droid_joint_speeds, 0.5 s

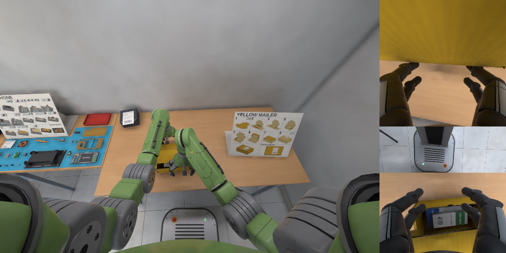R joints -35 -26 67 60 140 136 72, 335 38 141, -20 9 -98, -7 99 11, 75, tips 19 -46 146, 18 45 146, -18 47 146, -18 -46 147. L joints -6 11 28 53 42 -109 -44, 554 115 66, 2 -13 -99, -9 99 -13, 92, tips 19 53 147, 18 -55 147, -18 -54 147, -18 54 147. Torso joints 813. Base. Head 0 55. Camera 106 0 869, 57 0 -82, 0 -100 0

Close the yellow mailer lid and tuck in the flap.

[-0.01, -0.03, 0.02, 0.02, -0.02, 0.03, -0.01, 0.40, 0.000, 0.000, 0.000, 0.000, 0.000, 0.000, 0.000, -0.002, 0.002, 0.000, 0.000, 0.000, 0.00, 0.00, 0.01, 0.00, 0.01, -0.02, 0.01, 0.25, 0.000, 0.003, 0.000, 0.000, 0.000, -0.003, 0.000, 0.000, 0.000, 0.000, 0.000, 0.000, 0.000, 0.000, 0.000, 0.000, 0.00, 0.00]
